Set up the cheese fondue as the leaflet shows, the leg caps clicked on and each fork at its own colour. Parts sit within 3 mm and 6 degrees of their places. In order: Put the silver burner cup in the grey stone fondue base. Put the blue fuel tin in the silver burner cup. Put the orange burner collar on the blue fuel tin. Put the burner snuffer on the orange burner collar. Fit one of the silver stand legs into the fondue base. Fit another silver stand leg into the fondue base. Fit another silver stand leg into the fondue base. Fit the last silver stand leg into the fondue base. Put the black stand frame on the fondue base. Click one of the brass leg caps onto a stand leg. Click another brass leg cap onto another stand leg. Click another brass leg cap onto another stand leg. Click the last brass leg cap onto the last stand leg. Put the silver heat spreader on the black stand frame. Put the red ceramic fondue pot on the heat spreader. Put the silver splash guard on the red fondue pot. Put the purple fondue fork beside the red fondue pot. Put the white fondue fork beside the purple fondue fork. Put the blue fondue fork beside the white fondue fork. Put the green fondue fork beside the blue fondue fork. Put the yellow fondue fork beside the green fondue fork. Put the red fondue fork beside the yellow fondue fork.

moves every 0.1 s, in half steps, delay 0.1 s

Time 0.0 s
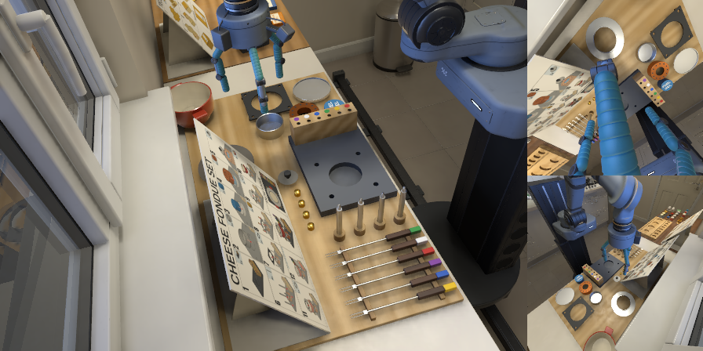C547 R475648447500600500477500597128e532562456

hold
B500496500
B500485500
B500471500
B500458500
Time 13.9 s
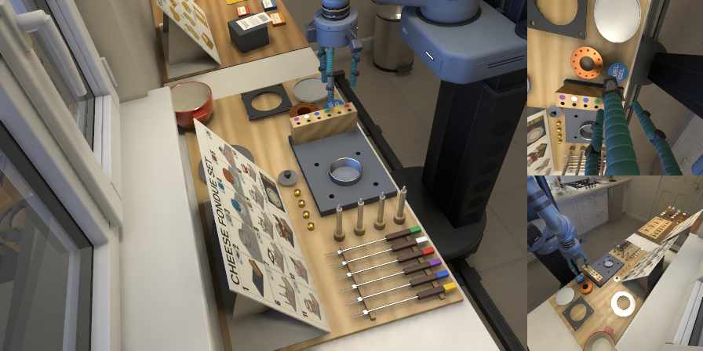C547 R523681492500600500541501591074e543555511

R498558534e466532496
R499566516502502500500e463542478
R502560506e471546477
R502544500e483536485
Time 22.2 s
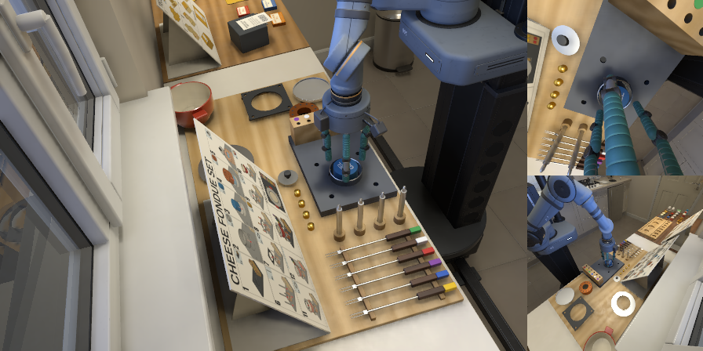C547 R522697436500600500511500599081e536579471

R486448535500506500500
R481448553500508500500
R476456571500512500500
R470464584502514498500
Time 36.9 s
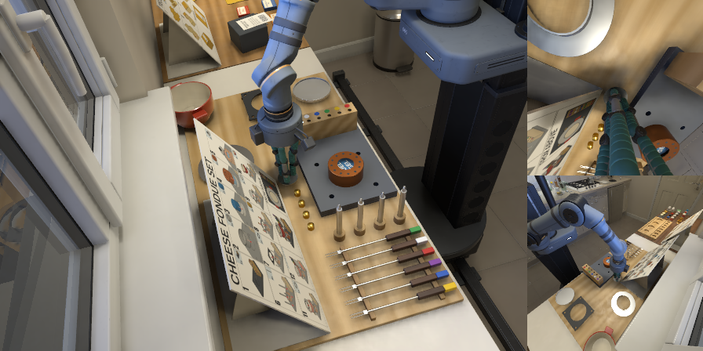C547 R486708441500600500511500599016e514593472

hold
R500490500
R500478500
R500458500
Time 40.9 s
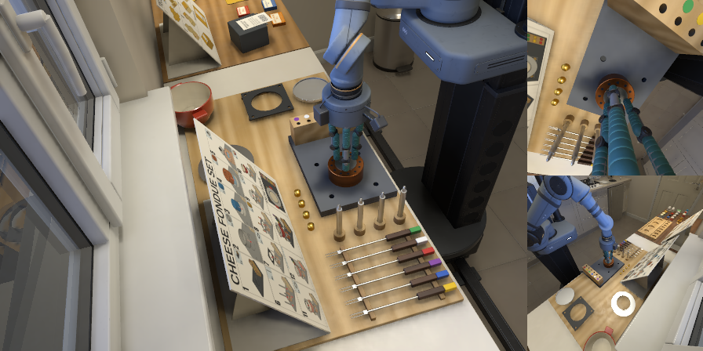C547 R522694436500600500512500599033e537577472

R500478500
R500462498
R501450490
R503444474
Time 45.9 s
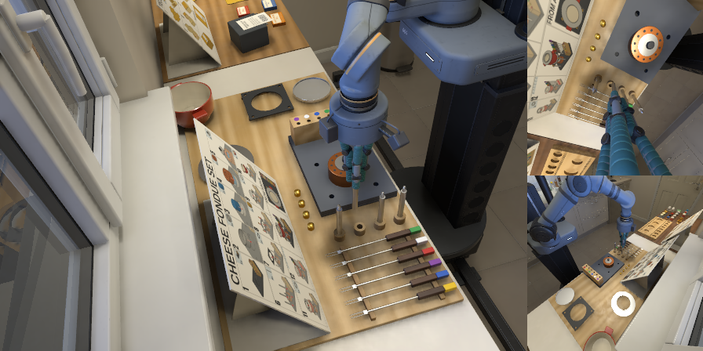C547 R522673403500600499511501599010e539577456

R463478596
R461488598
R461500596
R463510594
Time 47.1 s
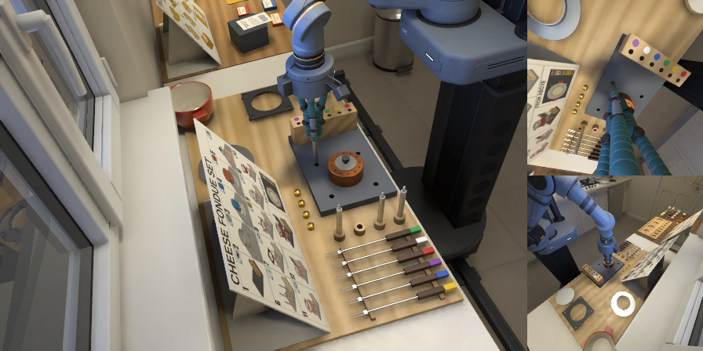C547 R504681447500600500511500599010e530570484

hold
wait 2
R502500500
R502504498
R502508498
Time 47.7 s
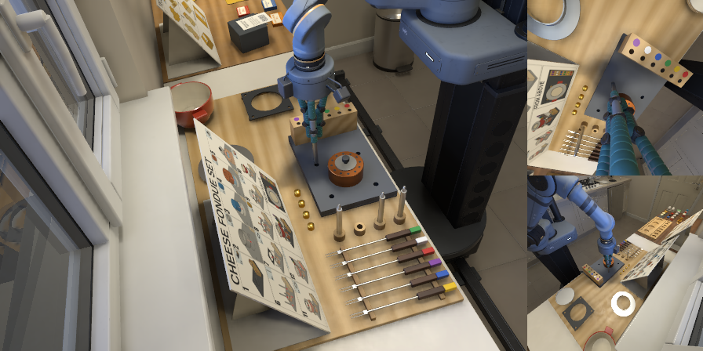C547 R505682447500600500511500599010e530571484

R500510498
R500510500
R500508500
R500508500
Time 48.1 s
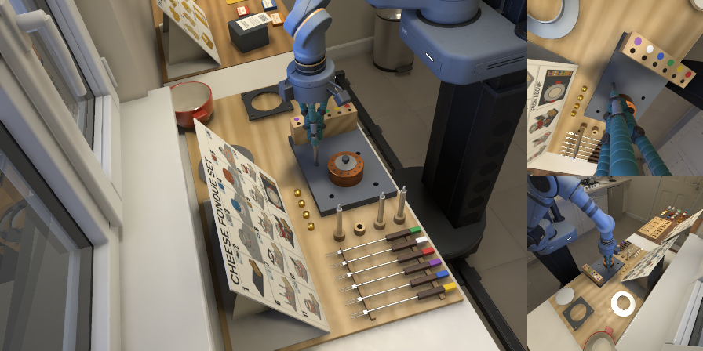C547 R505684446500600500511500599010e530572483

R500510500
R500510500
R500510500
R500508500
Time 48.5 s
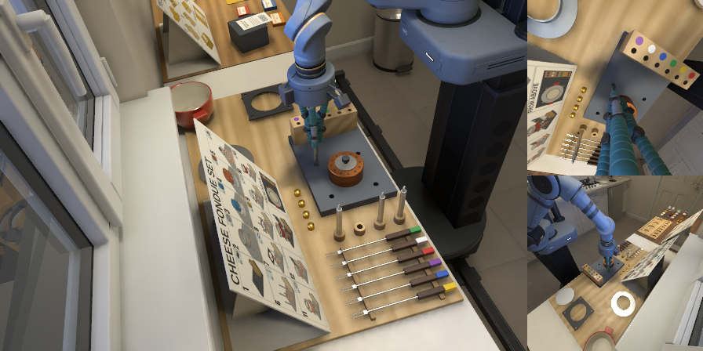C547 R505686446500600500511500599010e529573482

R500508500
R500506500
hold
R500500500
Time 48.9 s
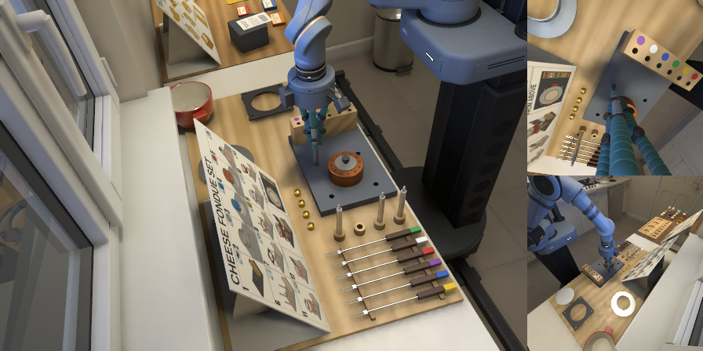C547 R505688446500600500511500599010e529574481

hold
hold
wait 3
R500500500500500500519
hold
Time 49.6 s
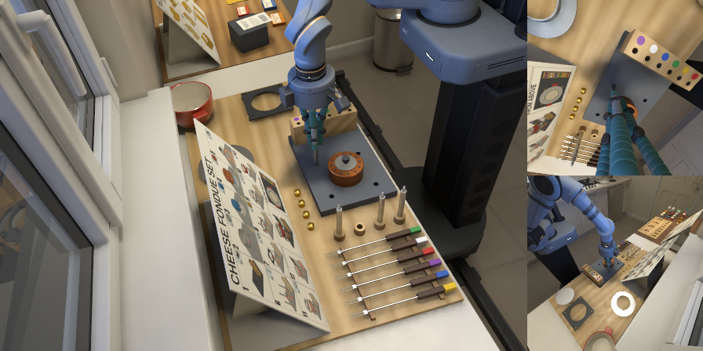C547 R505688446500600500511500599010e529574481

hold
hold
hold
hold
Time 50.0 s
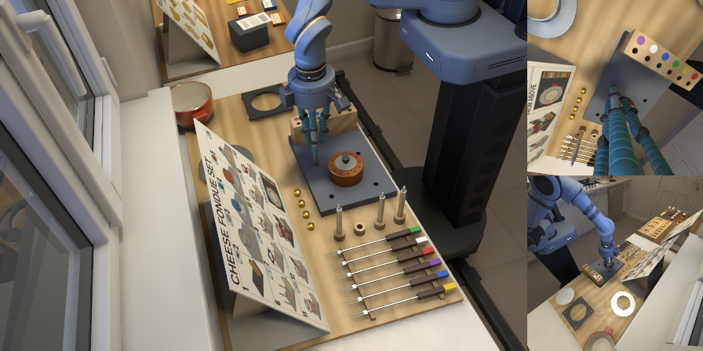C547 R505688446500600500511500599030e529574481

hold
hold
R500490500
R500478500
R500460500
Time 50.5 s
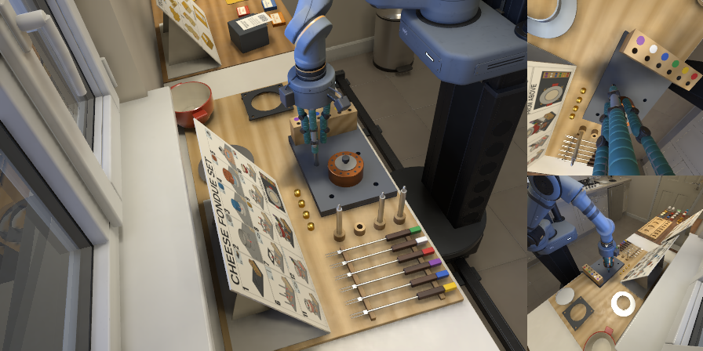C547 R505687446500600500511500599029e529573482

R502446500
R506438492
R513438479
R524452463
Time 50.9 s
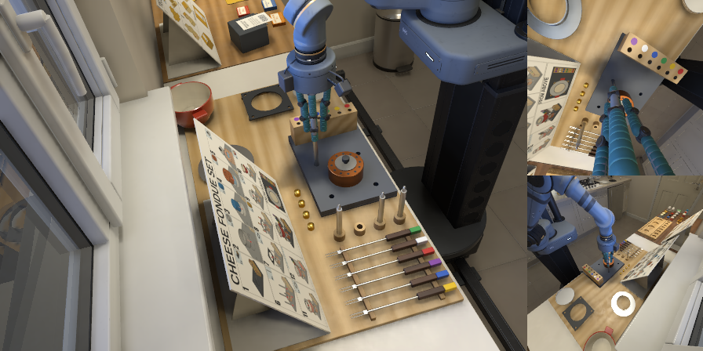C547 R505676446500600499511501599029e532568485

R537472446
R546490430
R554500419
R558506417
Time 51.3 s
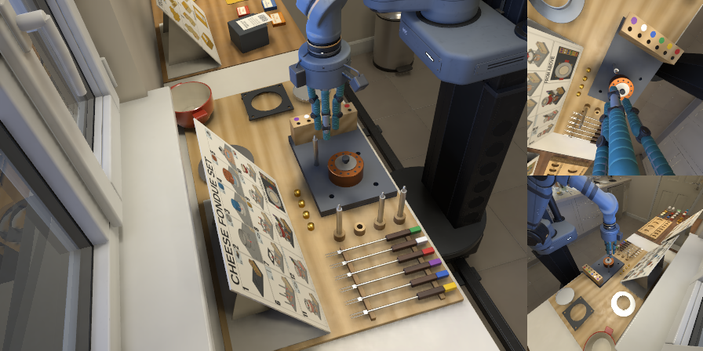C547 R513669435500600500511500599029e537566480

R558506417
R556506415
R556506415
R552514423
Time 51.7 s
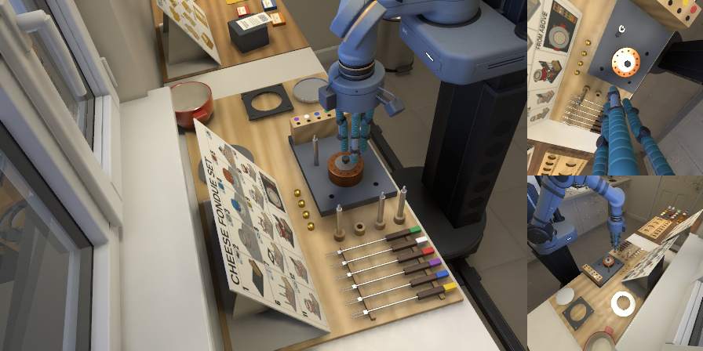C547 R525670416500600500511500599029e542570465

R545520434
R534526450
R522530467
R511526483
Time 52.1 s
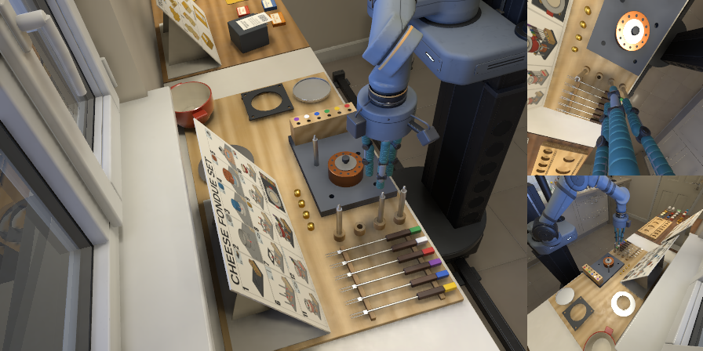C547 R535674401500600501511499599029e546575452

R504520494
R500512500
hold
hold
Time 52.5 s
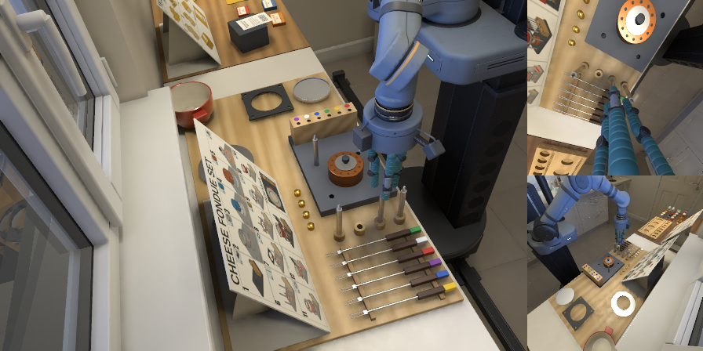C547 R537678399500600500511500599029e547578450

hold
hold
R498510500
R498522502
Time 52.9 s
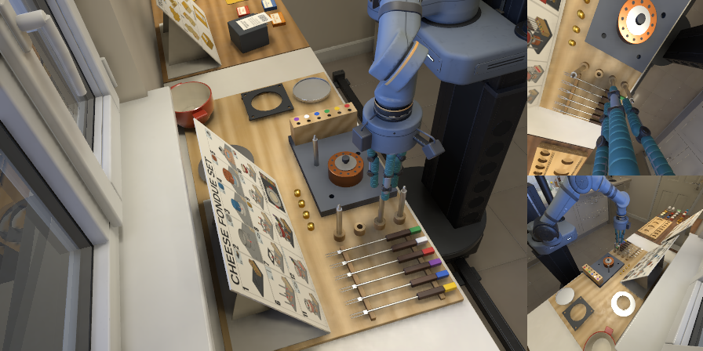C547 R536679399500600500511500599029e547578450

R498536502
R498546500
R500540500e496530492
R500528500e498518496
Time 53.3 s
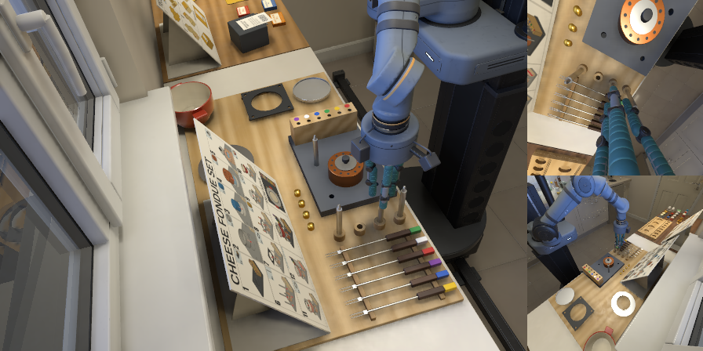C547 R536687399500600500511500599029e546581448

R500514502e500506498
Re500500502
hold
hold
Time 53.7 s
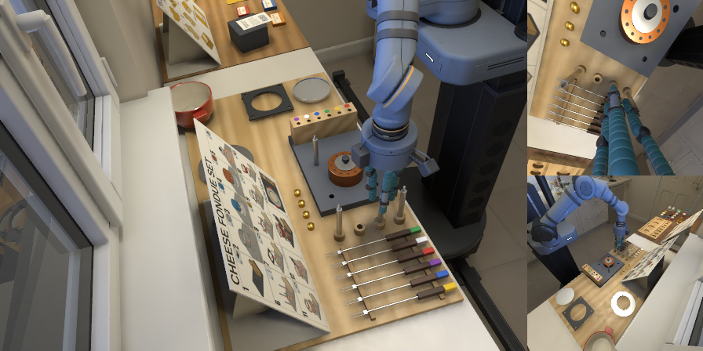C547 R536690399500600500511500599029e546584447

R500500500500500500471
hold
hold
hold
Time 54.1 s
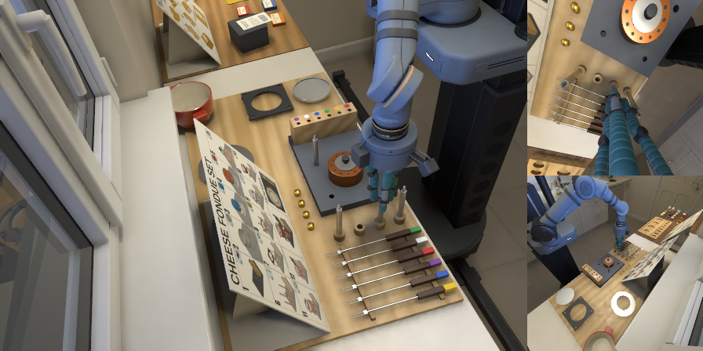C547 R536690399500600500511500599018e546584447

hold
hold
hold
hold
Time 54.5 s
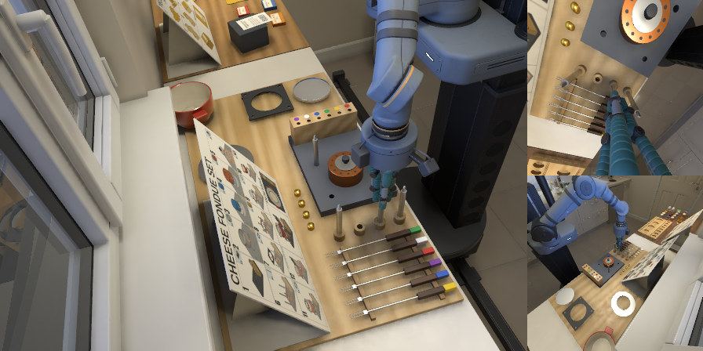C547 R536690399500600500511500599011e546584447

hold
hold
R500494500
R500486500
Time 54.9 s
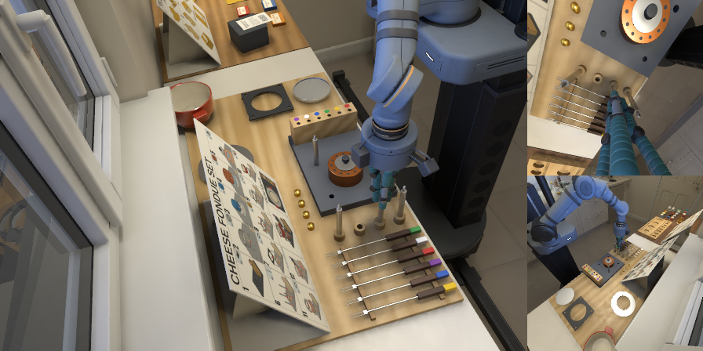C547 R536690399500600500511500599010e546584447

R500474500
R498464504
R499456516
R498452532
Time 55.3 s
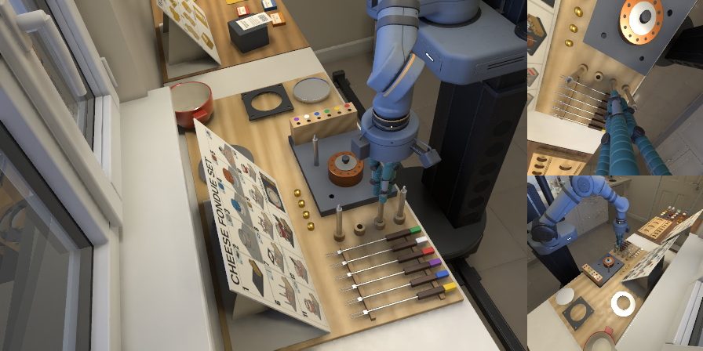C547 R536683400500600499511501599010e546581449

R497454552
R493458568502500500500
R492462583
R493468592
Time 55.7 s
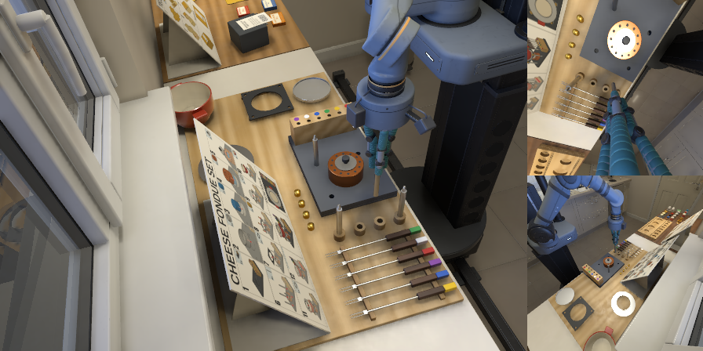C547 R535674412499600499511501599010e546572460

R493476598
R491484601
R491496601
R493506596
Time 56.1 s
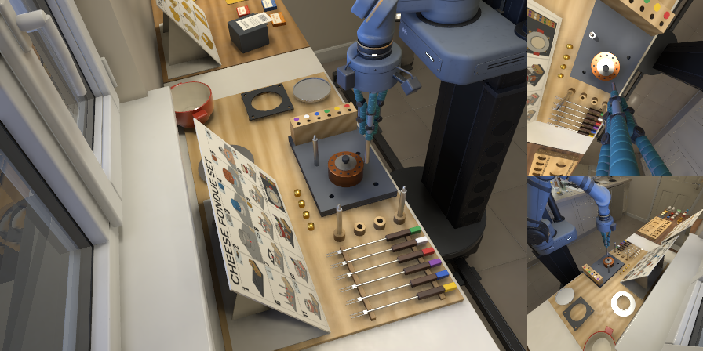C547 R533669434499600499511501599010e547563479

R494520582
R495532568
R496540546502502500500
R497542526
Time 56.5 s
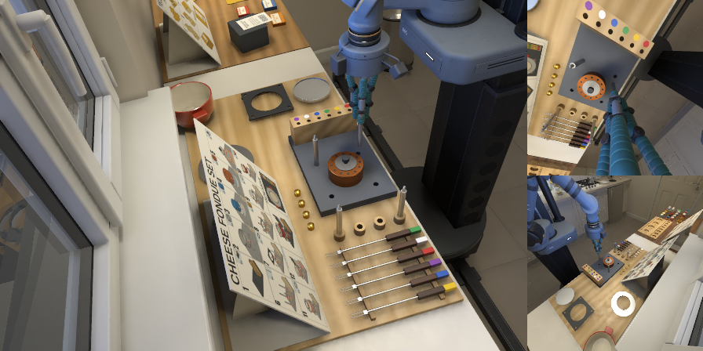C547 R532675451500600500511500599010e547561491

R499536512
R500524504
R500512500
hold
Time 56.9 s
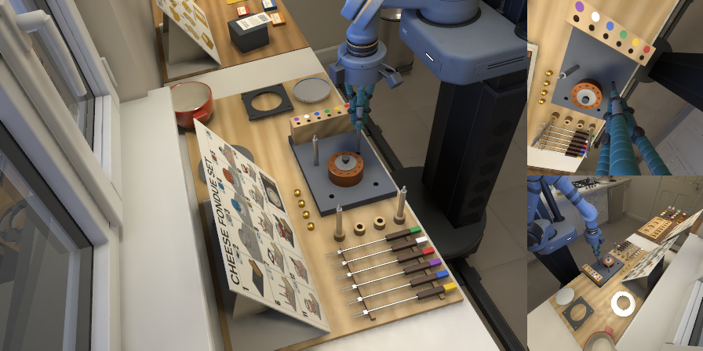C547 R532682453500600500512500599010e545563489

hold
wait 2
R500500500
R502504498
R502508498
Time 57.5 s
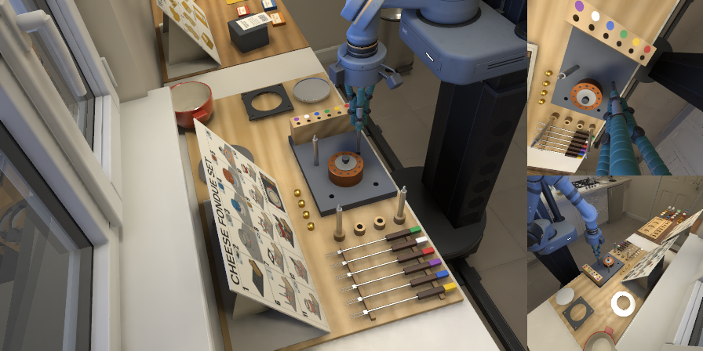C547 R532682453500600500512500599010e545563488

R502510498
R500510500
R500510502
R500510502
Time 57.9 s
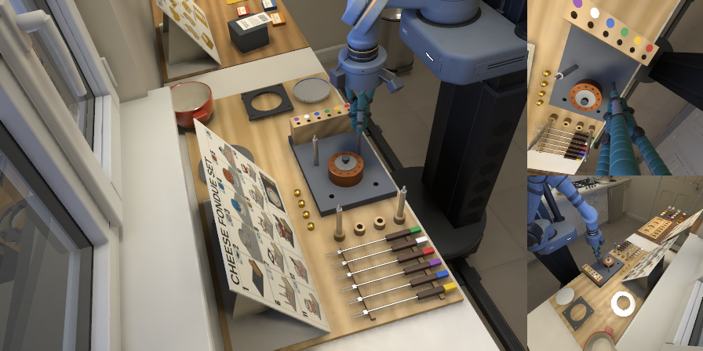C547 R532684453500600500512500599010e545564487

R500510500
R500510500
R500510500
R500508500
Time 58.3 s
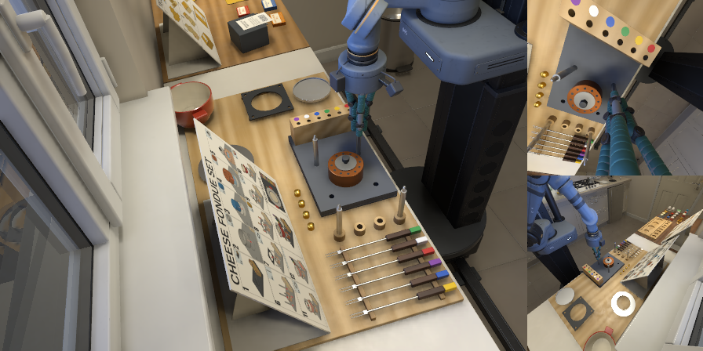C547 R532687453500600500512500599010e544565485

R500508500
R500506500
hold
R500500500
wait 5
R500500500500500500519
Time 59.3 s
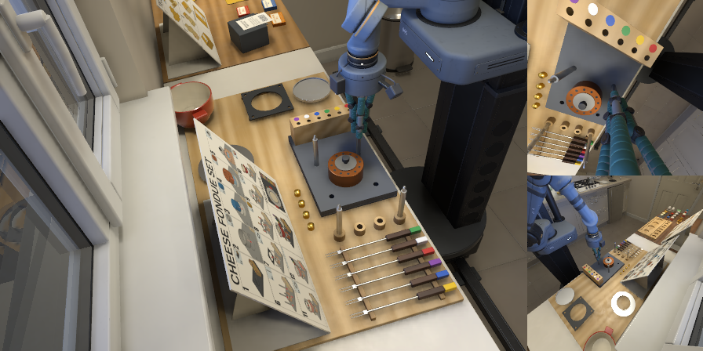C547 R532688453500600500512500599010e544566484

hold
hold
hold
hold
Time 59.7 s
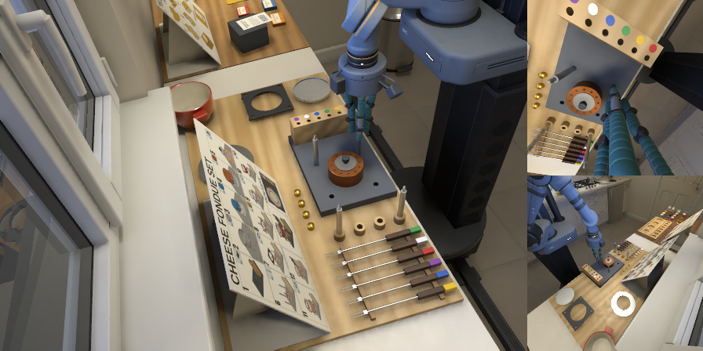C547 R532688453500600500512500599027e544566484

hold
hold
hold
R500490500
R500476500
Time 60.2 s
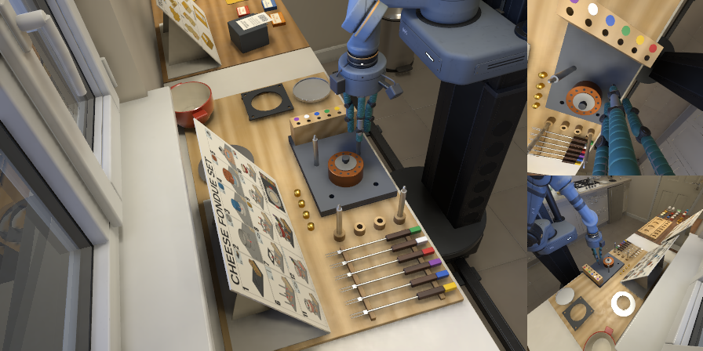C547 R532688453500600500512500599030e544566484

R500454500
R502438496
R505432484
R510440467
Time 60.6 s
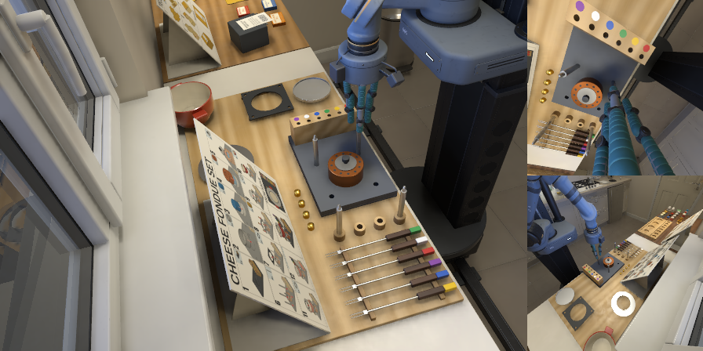C547 R532678453499600500512500599030e546562490

R517460443
R524480423
R529496406
R533504398500498500500
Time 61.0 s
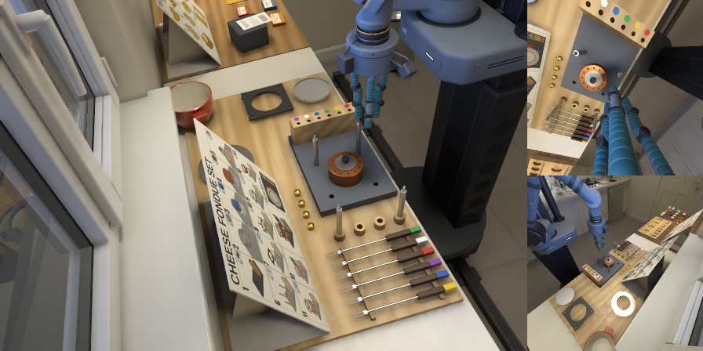C547 R536669441500600500512500599030e548560486

R535506396
R533508396
R531512402
R529518410
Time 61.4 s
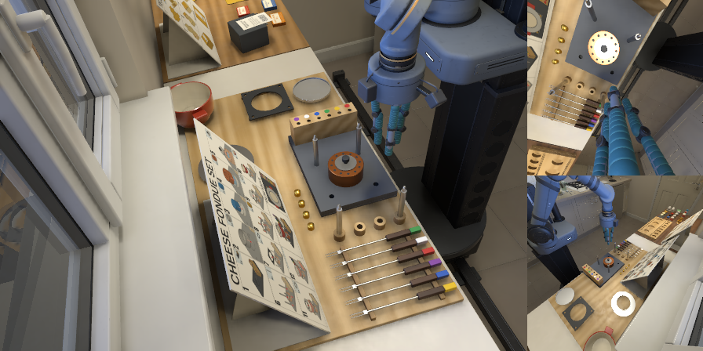C547 R543670419500600501511499599030e550566468

R523526431
R516532451
R507530476
R502522492
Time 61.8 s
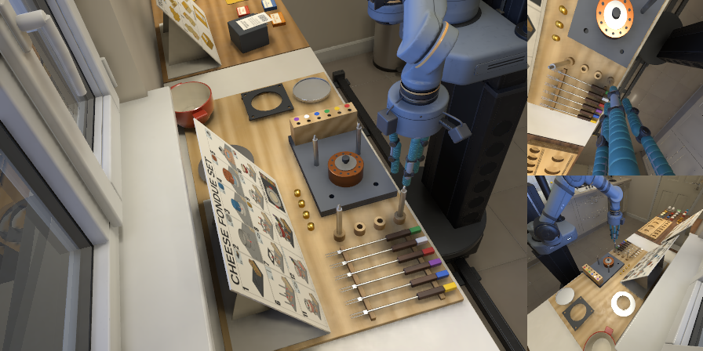C547 R548675403500600501511499599030e553573453

R500512498
hold
hold
hold
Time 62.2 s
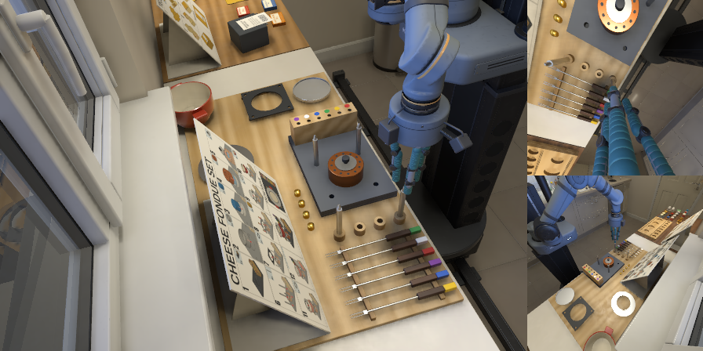C547 R548679401500600500511500599030e553575451

hold
R498510502
R498522502
R498538502
R498546502
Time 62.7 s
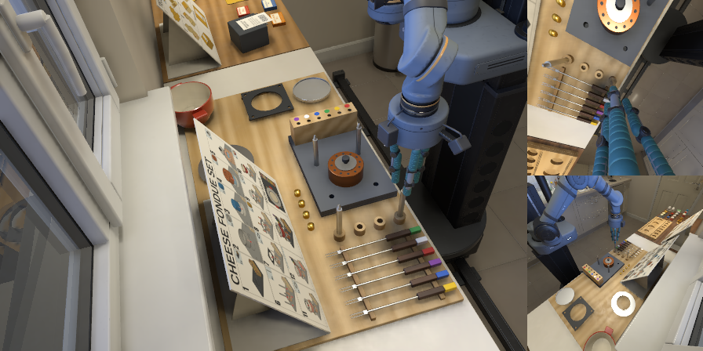C547 R548681402500600500511500599030e553576451

R498540500
R500528500
R500514500
R500504500
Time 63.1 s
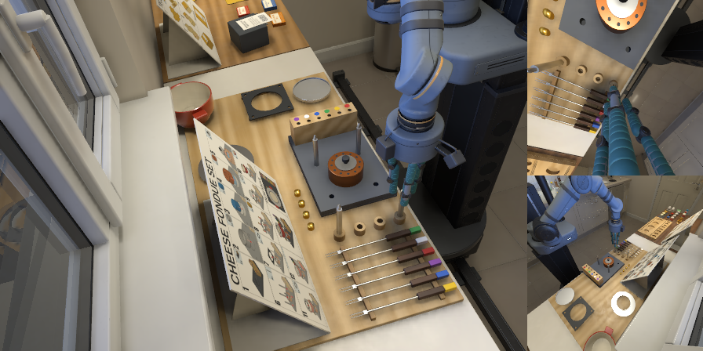C547 R548689402500600500511500599029e552580448

hold
hold
R500500500500500500471
hold
hold
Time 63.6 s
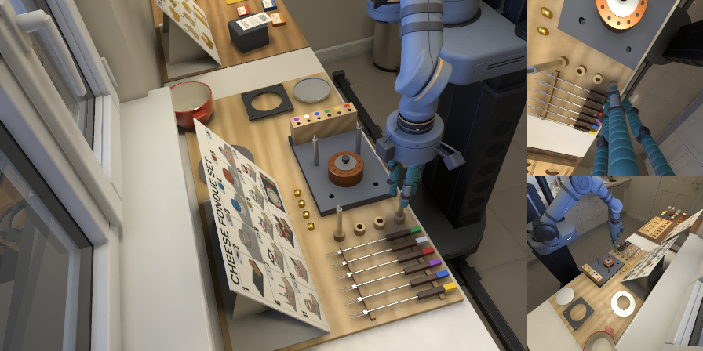C547 R548690402500600500511500599029e552580448

hold
hold
hold
hold
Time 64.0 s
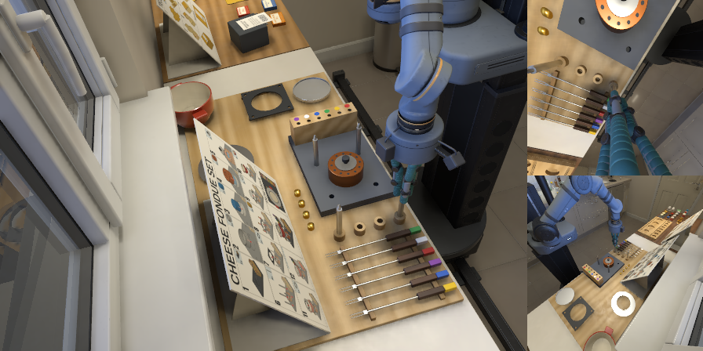C547 R548690402500600500511500599011e552580448

hold
hold
hold
R500492500
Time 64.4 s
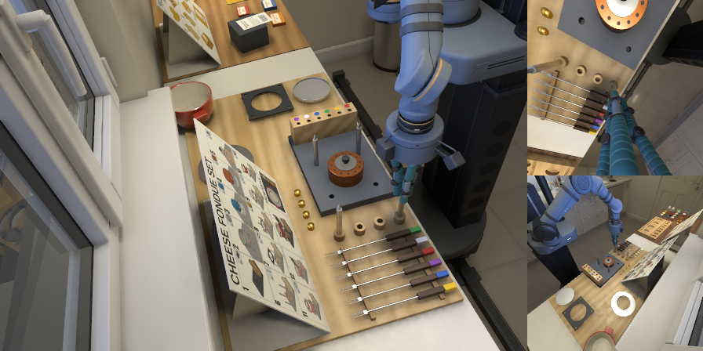C547 R548690402500600500511500599010e552580448

R500484498
R500470500
R500458502
R496452508
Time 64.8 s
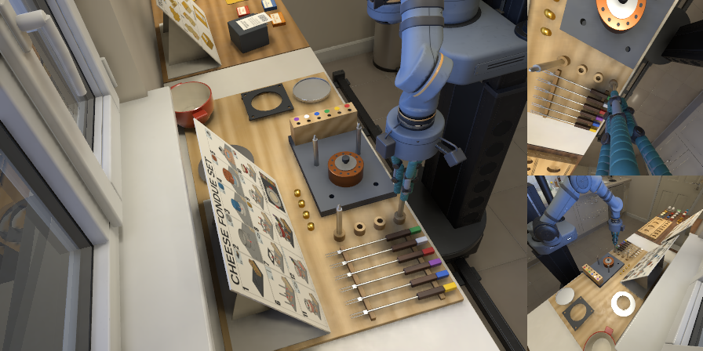C547 R548686402500600500511500599010e552578449

R493450518
R484460539
R477474559
R470490576
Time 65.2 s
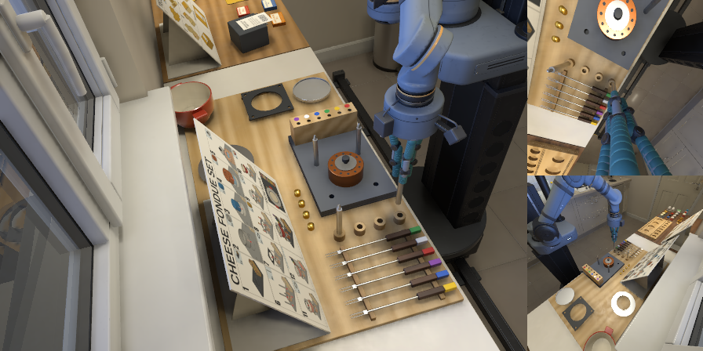C547 R546676406499600500511500599010e552572456

R466506582
R472520570502502498500e482496549
R482526549
R491526526
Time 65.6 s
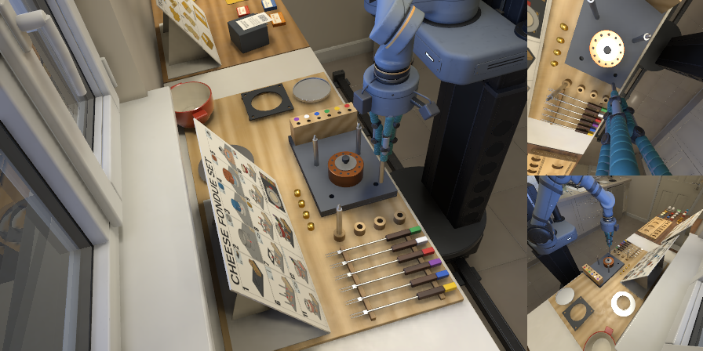C547 R539677422500600499511501599010e548568469

R496522508
hold
R500504500
hold
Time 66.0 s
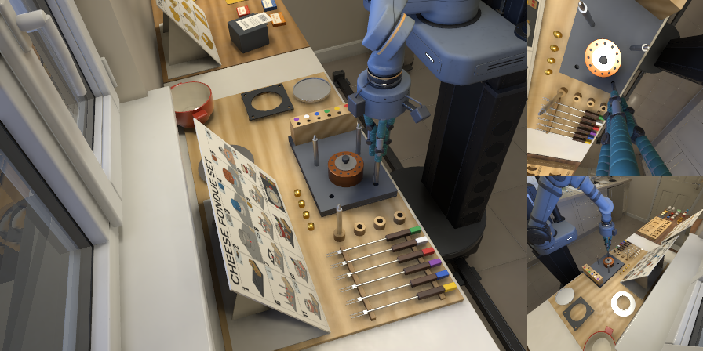C547 R538682426500600500512500599010e547569469

hold
hold
R500500500
R500504500
R500508500
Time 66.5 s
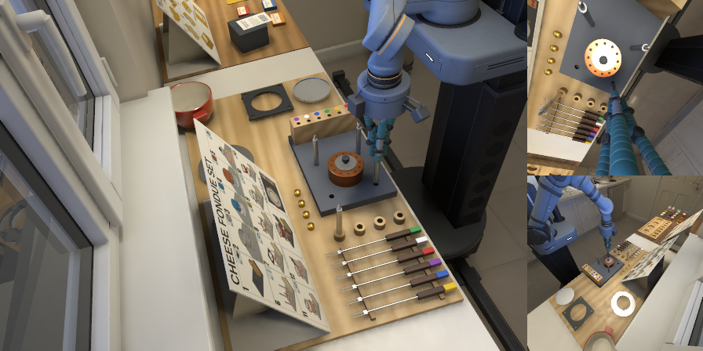C547 R538682426500600500512500599010e547570469

R500510500
R500510500
R500510500
R500510500
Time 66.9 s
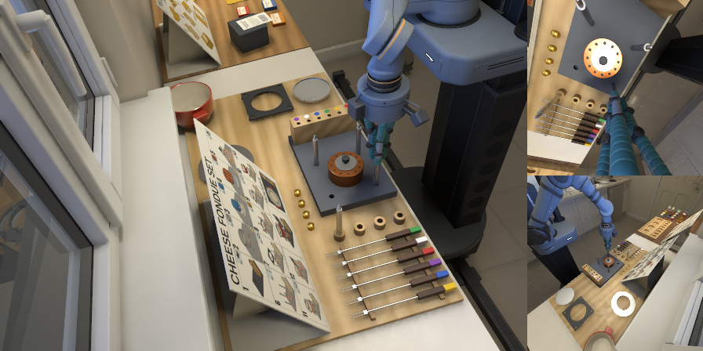C547 R538684426500600500512500599010e547571468

R500510500
R500510500
R500510500
R500510500
